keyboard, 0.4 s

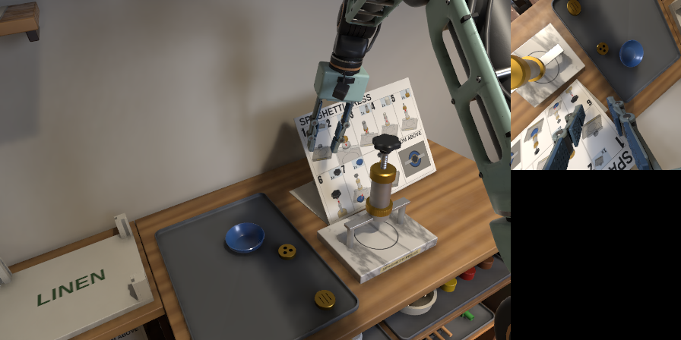R 120 430 744, -21 98 7, -98 -21 -5, 44. Base. Camera 679, -5 55 83, 100 10 0

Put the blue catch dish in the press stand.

> a72 f63 s27 k3 q4 j6 x15
